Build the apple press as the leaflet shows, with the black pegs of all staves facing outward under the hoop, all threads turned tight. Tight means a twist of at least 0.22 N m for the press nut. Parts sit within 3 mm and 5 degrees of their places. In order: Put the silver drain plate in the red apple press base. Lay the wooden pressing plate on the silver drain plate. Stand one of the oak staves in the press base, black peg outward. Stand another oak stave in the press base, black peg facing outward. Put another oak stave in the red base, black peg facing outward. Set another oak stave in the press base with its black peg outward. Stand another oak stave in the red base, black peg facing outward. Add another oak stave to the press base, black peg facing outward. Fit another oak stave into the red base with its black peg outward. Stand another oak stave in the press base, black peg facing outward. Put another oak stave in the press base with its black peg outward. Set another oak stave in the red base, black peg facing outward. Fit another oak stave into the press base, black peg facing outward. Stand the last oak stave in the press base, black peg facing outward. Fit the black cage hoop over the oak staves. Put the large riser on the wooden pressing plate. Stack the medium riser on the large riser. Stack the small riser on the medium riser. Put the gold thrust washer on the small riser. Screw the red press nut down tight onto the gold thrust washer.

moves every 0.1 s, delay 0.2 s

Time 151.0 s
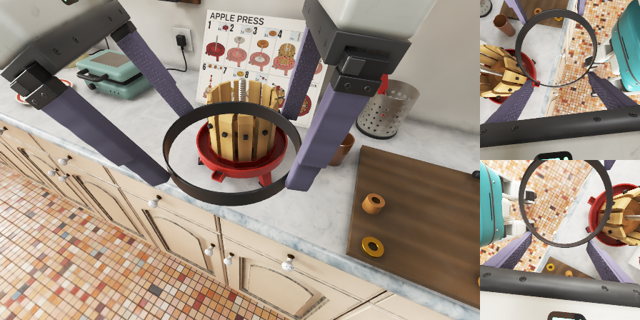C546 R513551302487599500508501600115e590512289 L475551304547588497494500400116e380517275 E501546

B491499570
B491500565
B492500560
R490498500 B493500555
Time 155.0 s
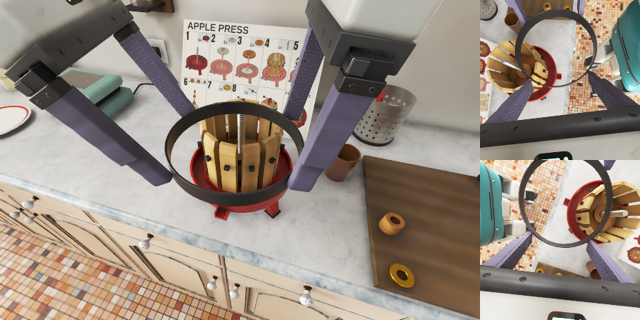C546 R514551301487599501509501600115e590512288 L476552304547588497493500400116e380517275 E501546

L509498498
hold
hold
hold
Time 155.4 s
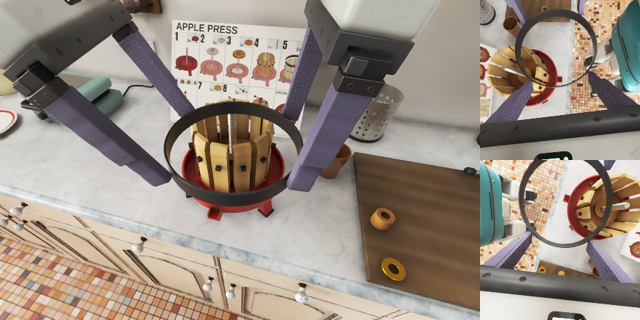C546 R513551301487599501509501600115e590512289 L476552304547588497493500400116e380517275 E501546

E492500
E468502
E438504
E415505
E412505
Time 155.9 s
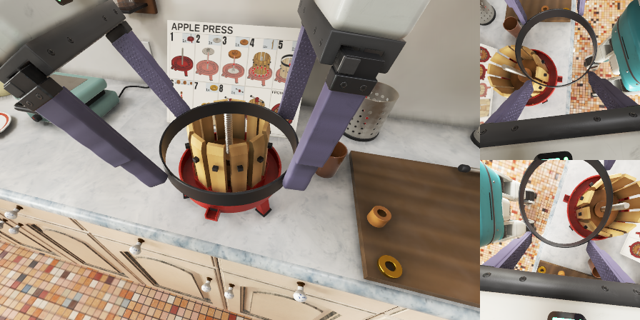C546 R510551302487599500505501600115e588512292 L473551304547588499497500400116e379517271 E498547

E432504
hold
hold
hold
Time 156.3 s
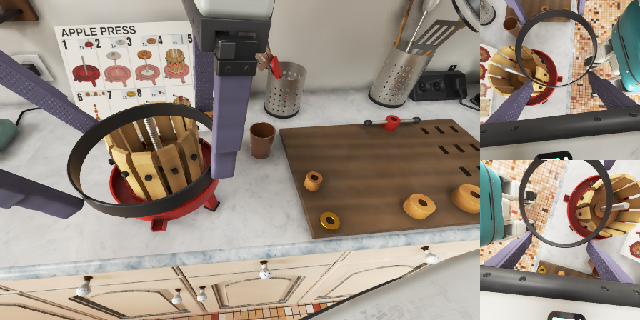C548 R485551303488599496470501596115e561512320 L449551291545588515532500405116e372517228 E478548

hold
hold
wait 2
R486498502499500505500 L506499510501502496500
R481498510499502505500 L502498520501504496500
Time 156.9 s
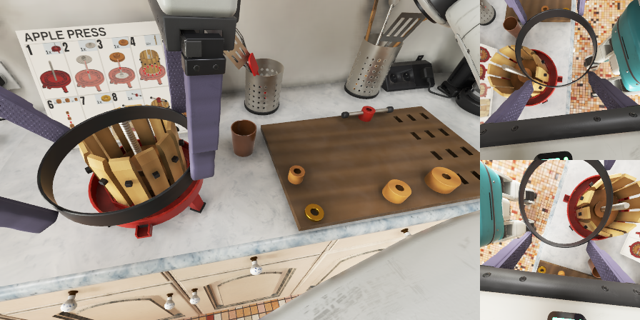C548 R481551302488599495465501594115e556512324 L446551289544588518537500407116e372516221 E475548

R475498520499504505500 L496498532501506496500
R471497527499505506500 L492498541501507497500
R468497530499506506500 L490499545501508497500
R468497531500506506500 L491499545501508496500
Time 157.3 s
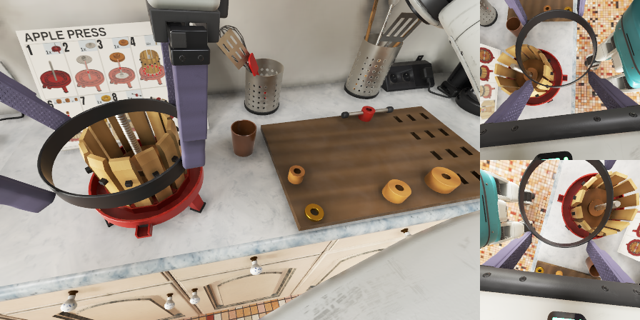C548 R478551306489599495468501595115e553512324 L443551294545588516534500406116e373517226 E475548

R468497529500505506500 L493499542501507496500
R470497525500505506500 L496499536502507497500
R475497516501504506500 L502498527502505497500
R480497509e494497498 L508498517502504497500
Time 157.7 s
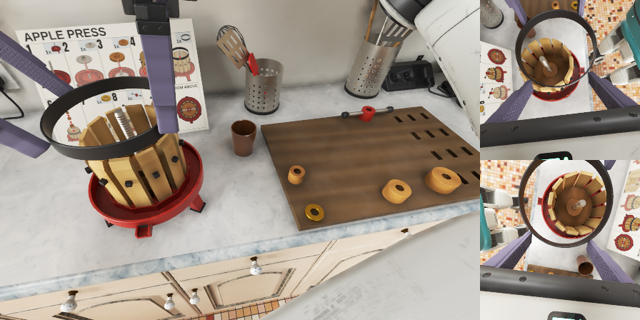C548 R469550322488599496478502598115e546513324 L432551314546588510524499403116e380518240 E475548

R484496502 L512498509e506498507
R486496498
hold
hold
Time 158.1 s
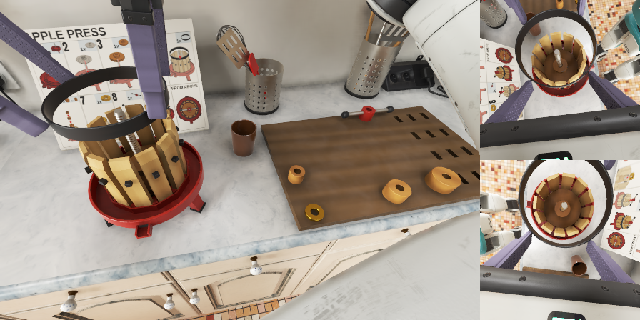C548 R465550329489599497483501598115e542512323 L428551321546588509519500402117e385517246 E475548

R487503496 L516504501
R487511495 L516511501
R488519495 L516520501
R488524496 L517525501
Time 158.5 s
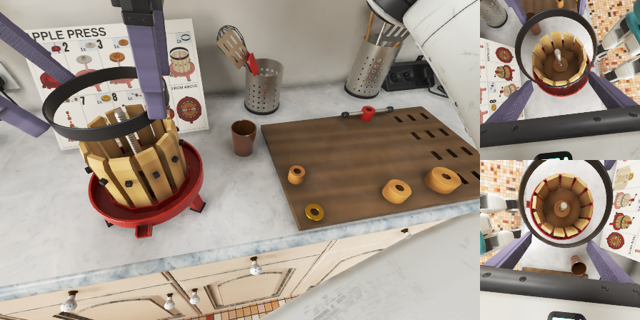C548 R465551329488599498482500598115e542512323 L428552322546588509520500402117e384517246 E475548

R488523496 L517524501
R487519496 L516520501
R487515495499500506500 L516516501
R487513495 L516515501
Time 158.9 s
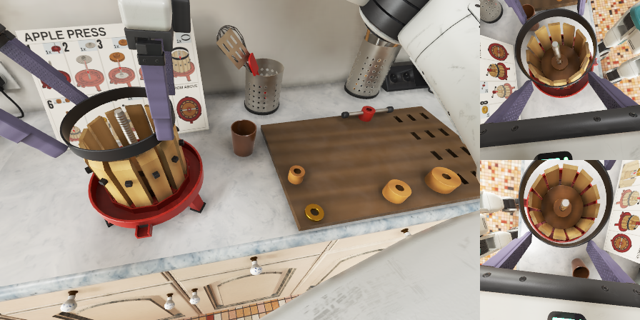C548 R465562329488599498482500598115e544518325 L429562322546589509520500402117e382522244 E475548

R487512496 L516513501
R487513495 L516512501
R486512497 L515512502
R487510496499499505500 L516509501500501495500
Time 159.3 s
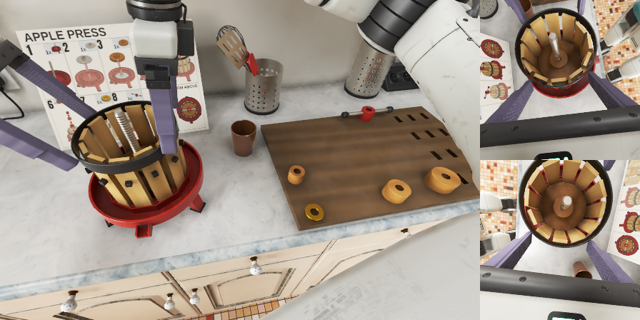C548 R465568329488599498483500599115e545521326 L428569322546588509519500402117e381526244 E475548

R488505499499494506500 L518503499501497495500
R487502500499492506500e501501500 L518500497501494496500
R487500496499499505500e499500500 L517498501501501496500
R488499491499507505500e501499500 L515498506501510495500
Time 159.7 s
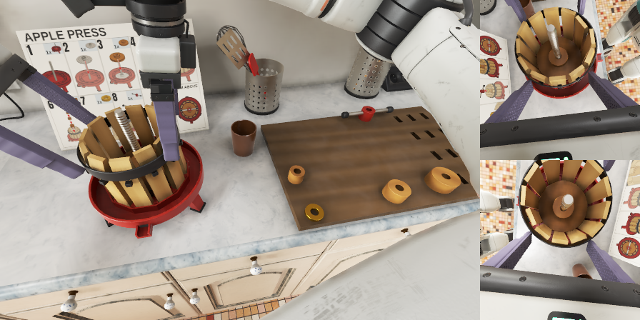C548 R465572329487599497480500598116e546524327 L428573321546588511522500402117e379528243 E475548

R488499490499510505500e502500500 L515498508501513495500
R488498490499509506500 L515497506501511496500
R487497494500503506500 L515496502501505496500
R486497498500498506500 L516497499501500496500
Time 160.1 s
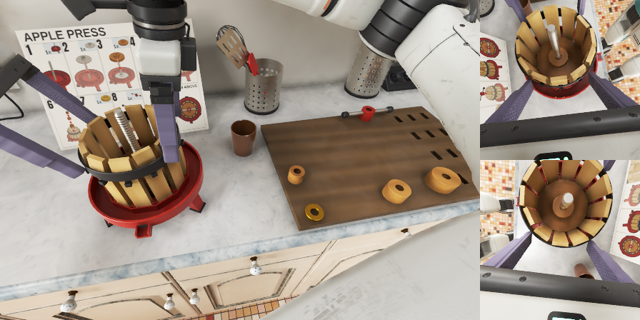C548 R465573328488599498486500599116e546522326 L428574322547588507516500401117e381528245 E475548

R486500498 L515500499
R487503497 L516503500
L516503501
hold
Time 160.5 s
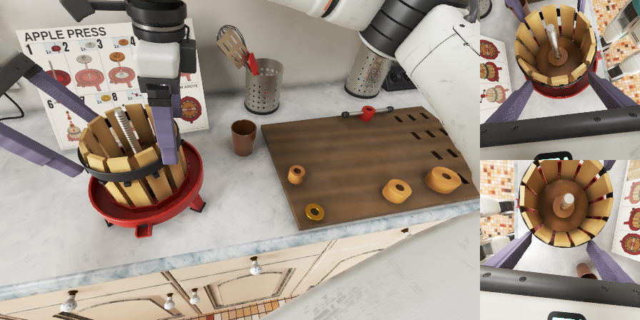C548 R465573328488599498488500599116e547523327 L428574322546588507515500401117e382528246 E475548

hold
R493501499 L510501500
R498500500499499505512 L505500500500501496511
R502499501 L500499500
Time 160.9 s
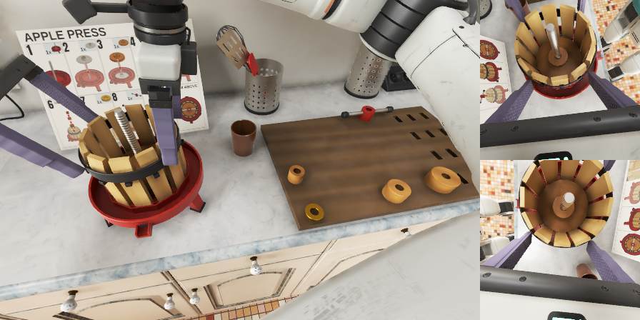C548 R465573328487599498488500599116e547523327 L428574323547588507515500401117e381529246 E475548

R505499501 L496499499
R508496501 L493497498
R511492501 L492494498
R514483502 L490488498
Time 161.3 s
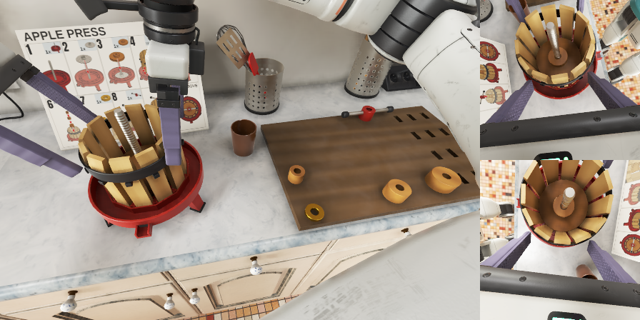C548 R467573328483599497487500599128e550524327 L427574322550587507514500401122e381529245 E475548

R516475502 L488483498e500489497
R513473501 L488482498
R508476501 L490484498
R503483501 L493489499
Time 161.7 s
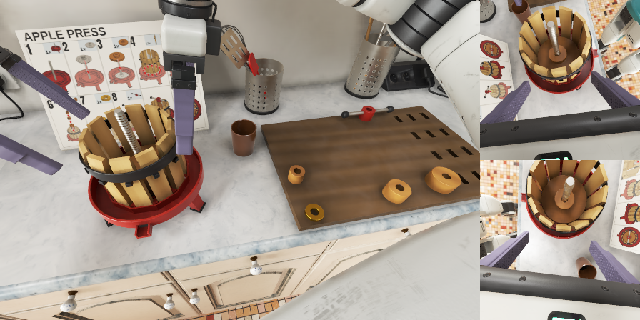C548 R473565329482598498487500599128e556522327 L423568321550586507514500401128e381527244 E475548

R501490500 L496494500
L498498500
R500498500
hold
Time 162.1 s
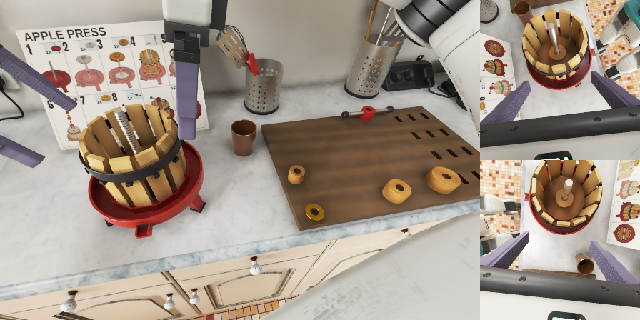C548 R474558329483598497487500599128e556519326 L420564321550586507514500401128e381525244 E475548

R500500500 L500500500
B500500501
B500500511
B500500528
L498500499 B500500544
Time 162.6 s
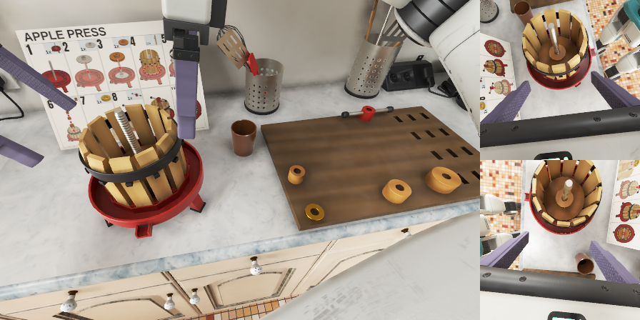C548 R474558329483598497487500599128e556518326 L420564321550586507514500401128e381524244 E475548

R498500499 B500500550
L499500499 B500500546
B500500532
B500500514
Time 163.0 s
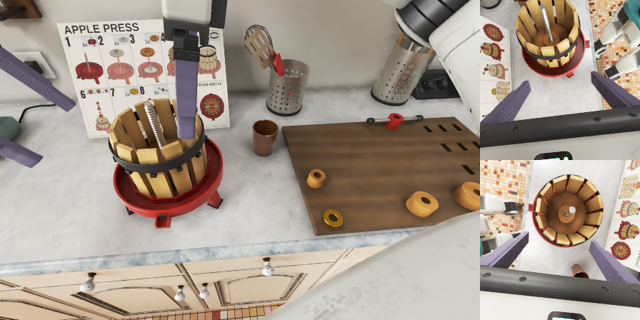C548 R474558329483598497487500599128e556518326 L420564321550586507514500401128e381524244 E475548

R502500501 L502500501
hold
hold
hold
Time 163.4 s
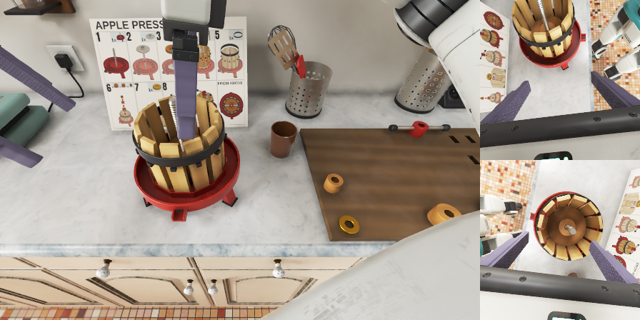C548 R474558329483599497487500599128e556518326 L420564321550586507514500401128e381524244 E475548

hold
hold
hold
E491500
E472500
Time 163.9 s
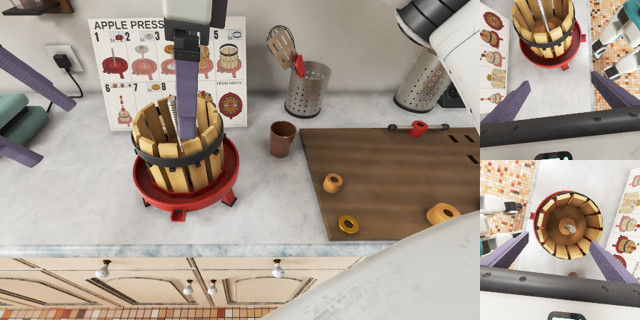C548 R474558329483598497487500599128e556518326 L420564321550586507514500401128e381524244 E475548

E454500
E451500
hold
hold
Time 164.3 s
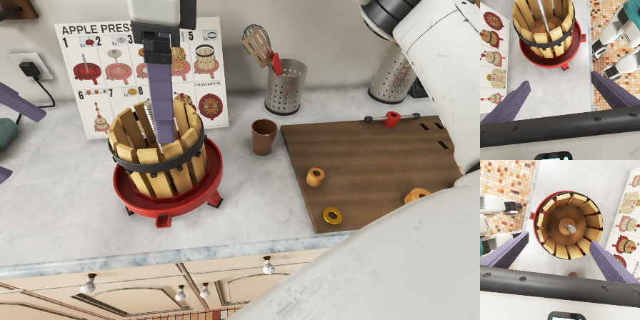C548 R463558325483598495475500597128e544518332 L409564311549586513526500403128e380524230 E468548

hold
hold
hold
hold
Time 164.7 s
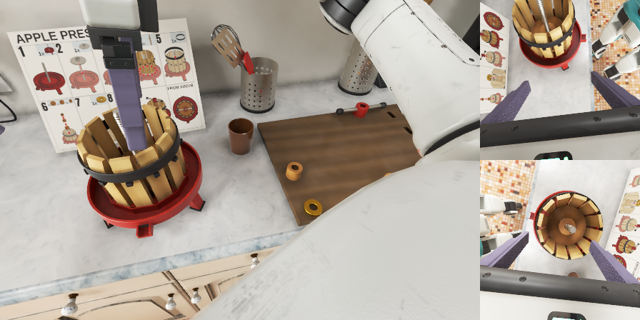C548 R455558322484598494467500594128e535518336 L403564303547586517534500406128e381524220 E463548

hold
R508501501
R518502501
R534504503
R547506504500500501500
R557507505499500501500
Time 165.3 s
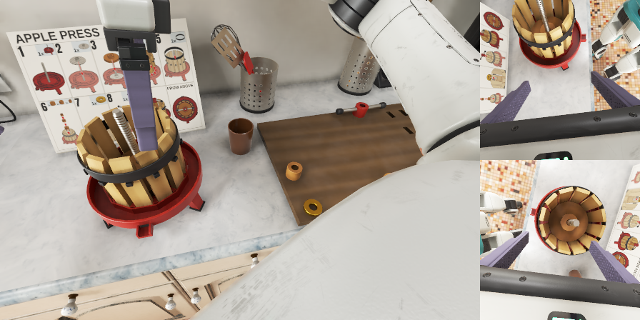C548 R458559322484598494467500594128e539519337 L403564303548586517534500406128e381524220 E463548

R562508505
R564508505499500500500e567511488
R565508505e568511481
R565508505499500500500
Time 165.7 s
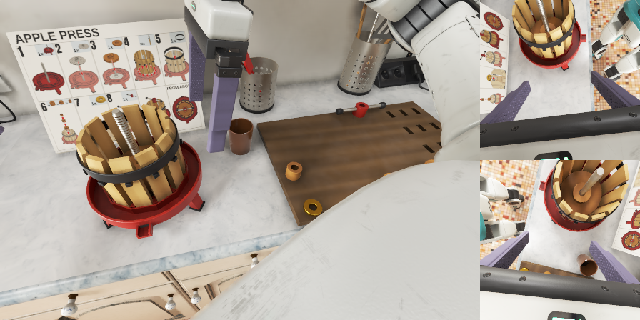C548 R485562325482598494467500594128e562525337 L403564303548586517534500406128e381524220 E463548

R564508505
R564509505499499500500
R564509505
R564510505500500500500
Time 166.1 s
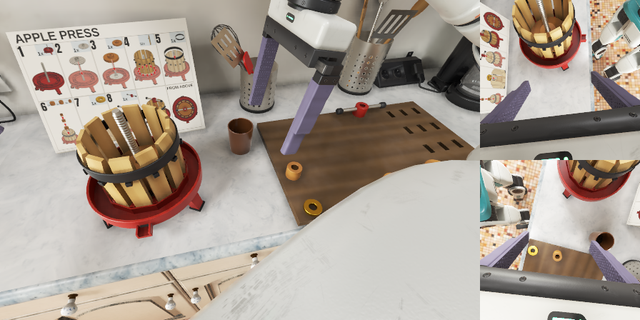C548 R513566327480598493467500594128e590531326 L403564303548586517534500406128e381524220 E463548

R564512506500500500460
R563515505499500500460
R563518505499500500460
R562519505500500501460e523503445
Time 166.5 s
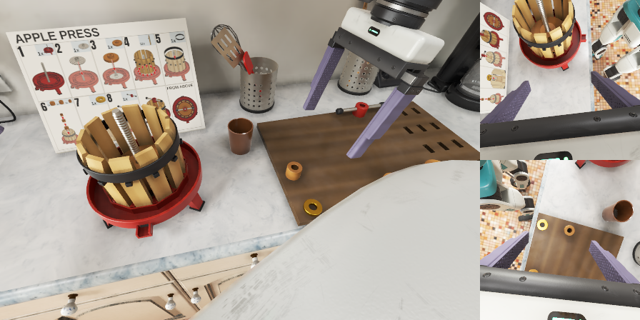C548 R541570329479597492466500594128e612537305 L403564303548586517534500406128e381524220 E463548

R561519505500500501477e517490446 Le500499500
R561519505e511484453
R562519505e506482461
R562519506500500500500e503488471
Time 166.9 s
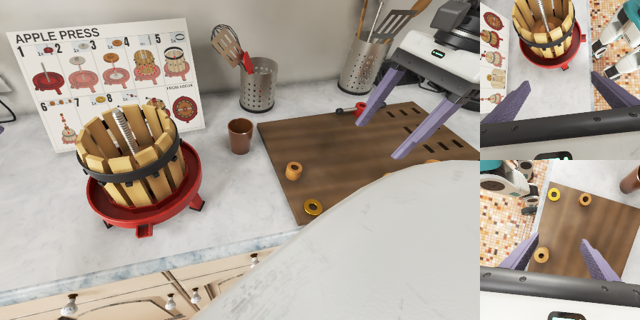C548 R568579331477597491466500594080e623538280 L403564303548586517534500406128e381524220 E463548

R561518506
R558518505500500500500
R553517505
R544514504
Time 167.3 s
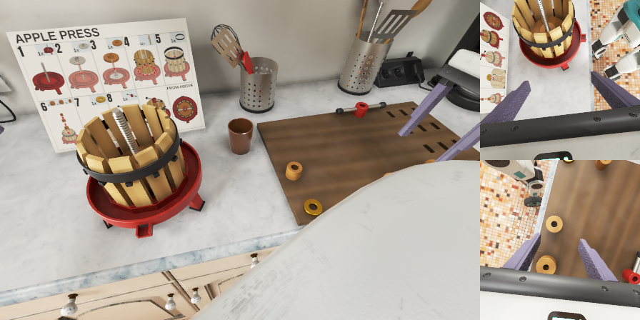C548 R595587333476597491467500594080e625533267 L403564303548586517534500406128e381524220 E463548

R533511504500500500500
R522508503
R513504502
R505502501
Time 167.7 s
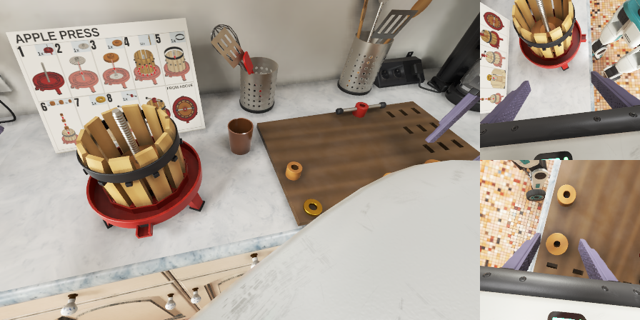C548 R612592334474596491467500594080e625533266 L403564303548586517534500406128e381524220 E463548

R501501501
hold
hold
R499508500
R498517499
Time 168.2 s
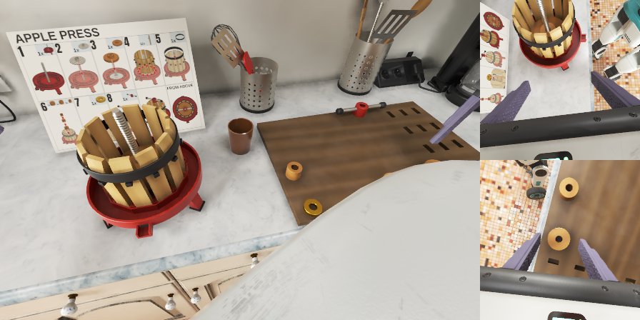C548 R615593334475596491467500594080e625533266 L403564303547586517534500406128e381524220 E463548

R499527499
R499531499
R499525499
R500516500
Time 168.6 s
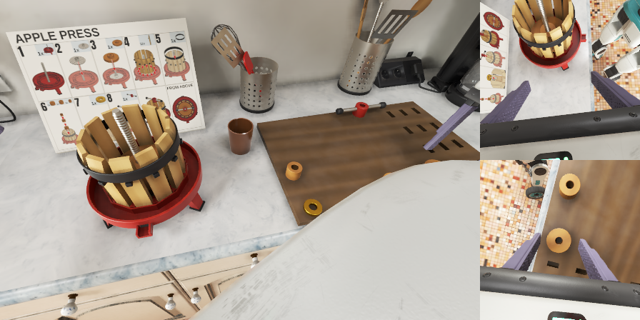C548 R614600334475596491467501594080e625535266 L403564303547586517534500406128e381524220 E463548

R500507500
R500502500
hold
hold
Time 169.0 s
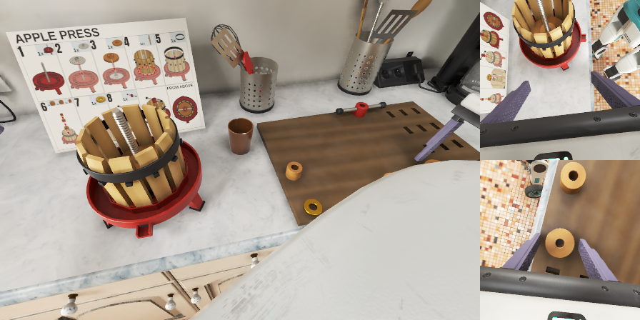C548 R614608334475596491467501594080e625536266 L403564303547586517534500406128e381524220 E463548

R500500500500500500460
R500500500500500500460
R500500500500500500460
hold
R500500500500500500460
R500500500500500500490
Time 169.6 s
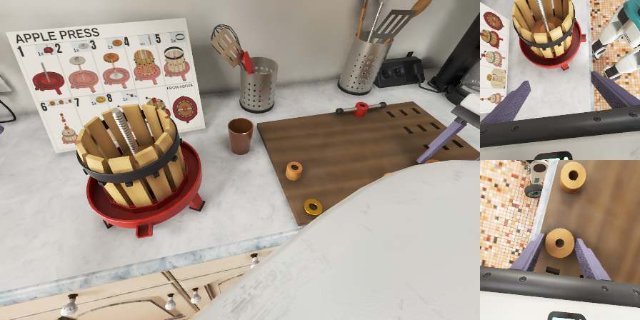C548 R614608334475596491467500594065e625536266 L403564303547586517534500406128e381524220 E463548

R500495500500500500490
R500487500500500500490e500500499
R496474500e500499498
R489458499
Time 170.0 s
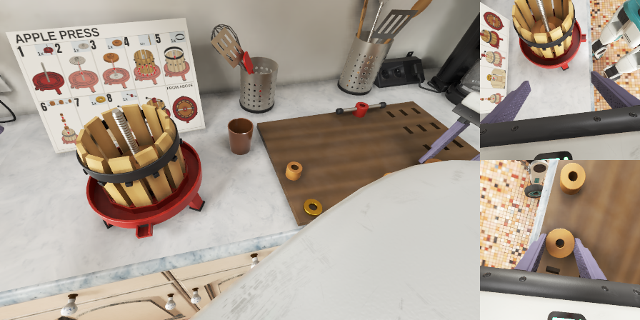C548 R614607334475596491467500594057e625536266 L403564303547586517534500406128e381524220 E463548

R475452498
R457458497e499487501
R444468497e498482505
R437476496
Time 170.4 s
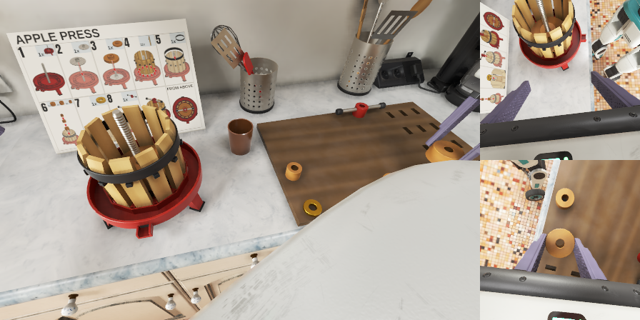C548 R606590334476597492467500594057e625534265 L403564303547586517534500406128e381524220 E463548

R434480496
R434481497
R434480497
R434480497
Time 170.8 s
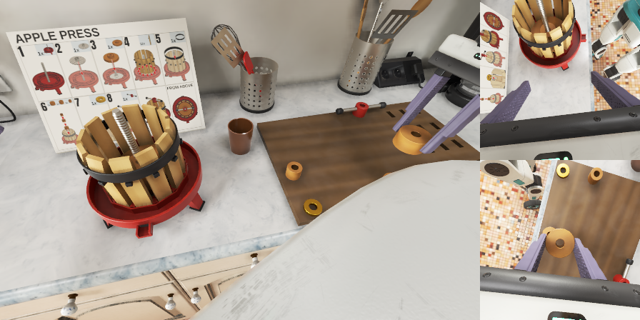C548 R579579332476597491467500594057e624528269 L403564303547586517534500406128e381524220 E463548

R434481496
R434481496
R434480497
R434481497
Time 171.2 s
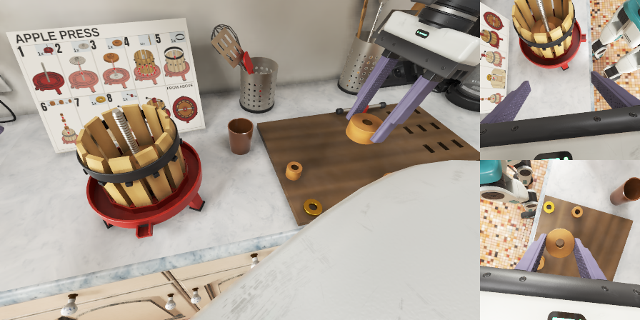C548 R551570331476597491467501594057e621528286 L403564303547586517534500406128e381524220 E463548

R434481497e446523571
R434480496e436515565 Le500498499
R434480496e434501552 Le500500499
R434480496e437486538
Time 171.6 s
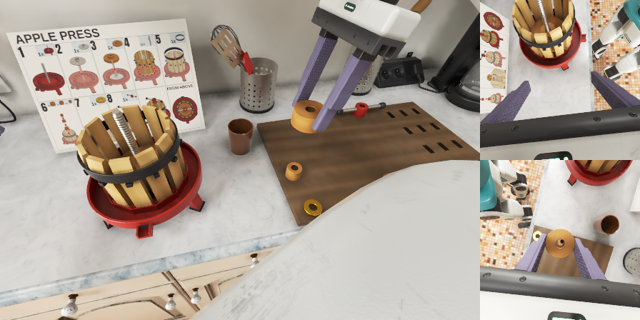C548 R523562329476597491467501594057e603537316 L403564303547586517534500406128e381525220 E463548

R434481495e443473526
R434483496e447469517
R433486496e447471511
R433489497e444477507
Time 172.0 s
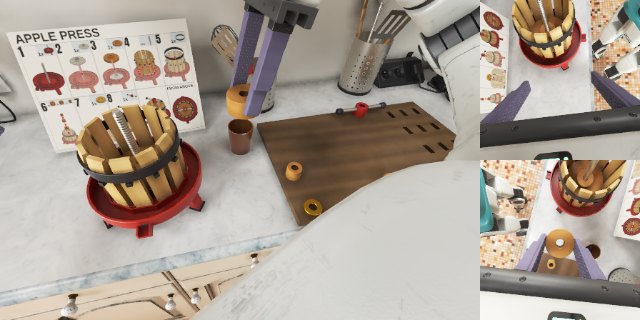C548 R494553328476597491467501594057e575532334 L403564303547586517534500406128e381524220 E463548

R434493497e443484503
R436498497e445489499
R443501497
R454502498
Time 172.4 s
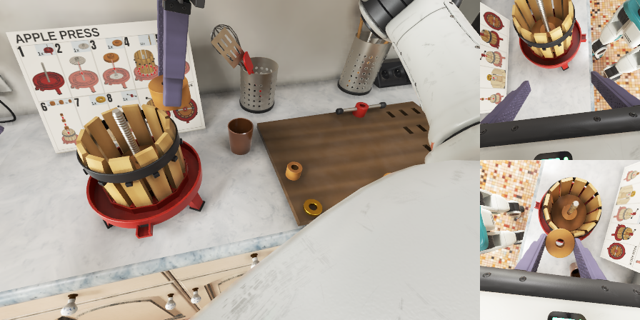C548 R469549326477597491467501594057e550521338 L403564303547586517534500406128e381524220 E463548

R466502499
R478501500
R489501500
R496501500
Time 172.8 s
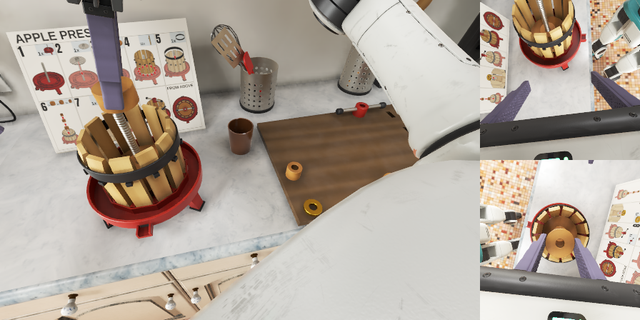C548 R448549325476597491467501594057e532518335 L403564303547586517534500406128e381524220 E463548

hold
hold
R500504500500500501500
R500509500
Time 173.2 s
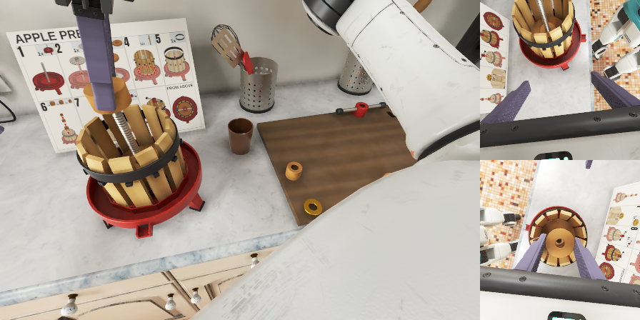C548 R446550325475596491467500594057e529518335 L403564303547586517534500406128e381524220 E463548

R501513500499500501500
R501516500
R500524500
R500534500
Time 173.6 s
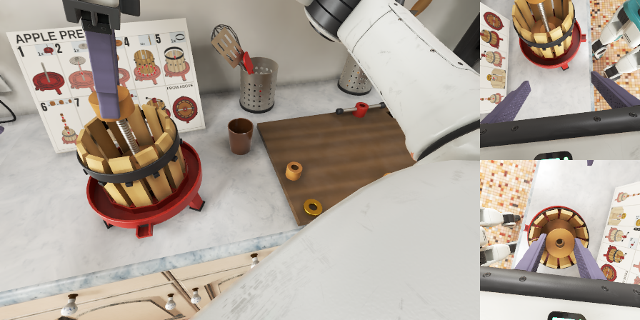C548 R446553325474596490467500594057e531521336 L403564303547586517534500406128e381524220 E463548

R500541501e510519505
R500544501e508518504
R501540500
R501533500
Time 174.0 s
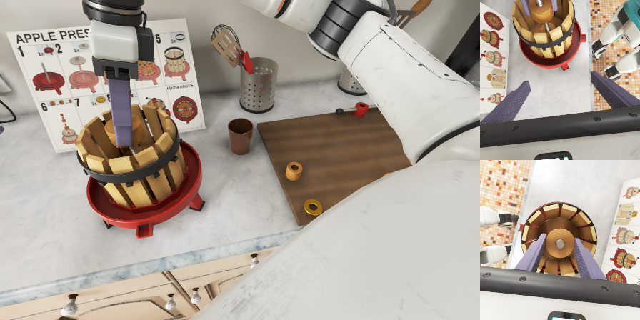C548 R446570325474596490467501594057e534528338 L403564303547586517534500406128e381524220 E463548

R500522501
R500513501501500500516
R501506500
R501502500500500500500
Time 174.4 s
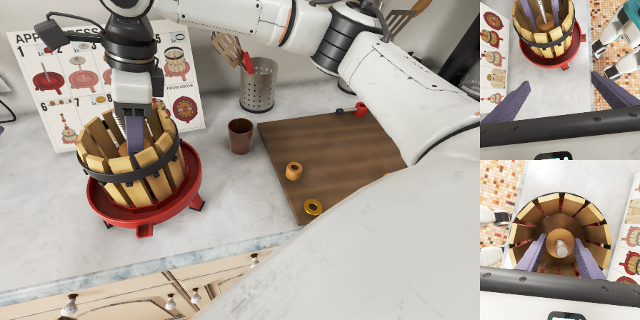C548 R446582325474596490467501594057e536535339 L403564303547586517534500406128e381524220 E463548

hold
hold
hold
R499491500
R499480500
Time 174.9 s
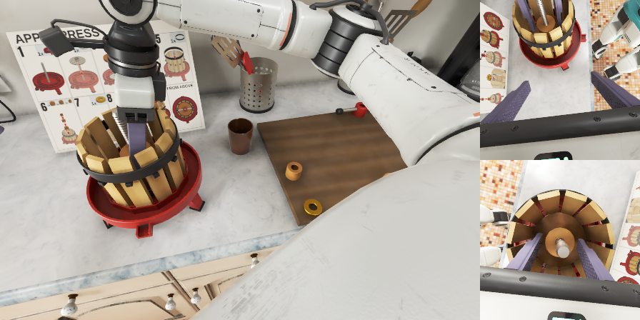C548 R446583325474596491467500594073e536536339 L403564303547586517534500406128e381524220 E463548

R500463500
R500450500
R500445499e490469494
R502448499
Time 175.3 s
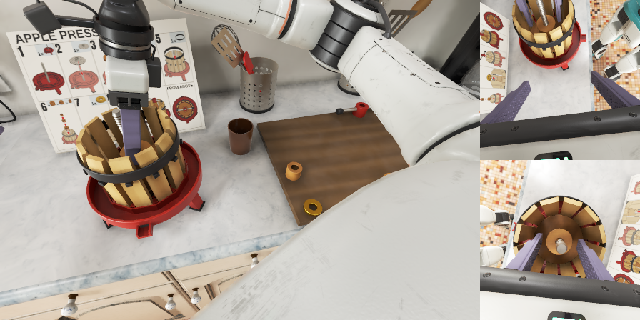C548 R446574325474596491467500594073e535532338 L403564303547586517534500406128e381524220 E463548

R510461500
R520477500500499500496
R536497501499498501500
R551512501499497502500
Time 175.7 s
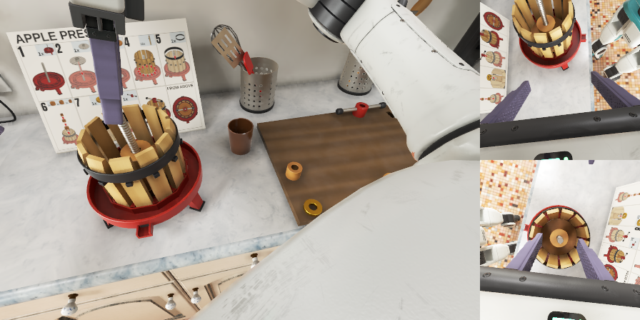C548 R448553325474596491466500594073e533521336 L403564303548586517534500406128e381524220 E463548

R560520501499496502500
R564521500499496501500e568518497
R564521500499496501500
R564522499498496501500
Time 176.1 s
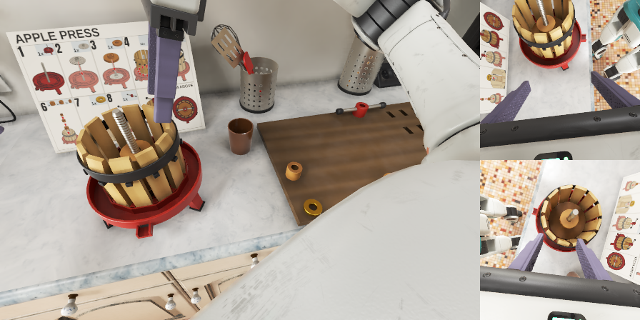C548 R464554325471595489464499593069e553526339 L403564303548586517534500406128e381524220 E463548

R564522500498496501500
R564522500499496501500
R565522499499496501500
R565522499498496501500
